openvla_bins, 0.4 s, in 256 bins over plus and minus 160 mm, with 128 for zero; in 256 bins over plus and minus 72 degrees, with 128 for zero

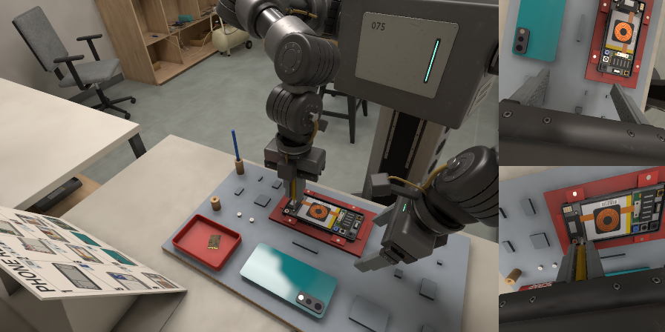R 98 59 629, 10 76 65, 86 26 -45, 13. L 215 132 507, -29 52 80, 54 -60 59, 94. Camera 552, -10 -75 -65

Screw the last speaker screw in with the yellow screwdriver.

129 129 126 138 196 186 0 128 128 128 128 128 128 217
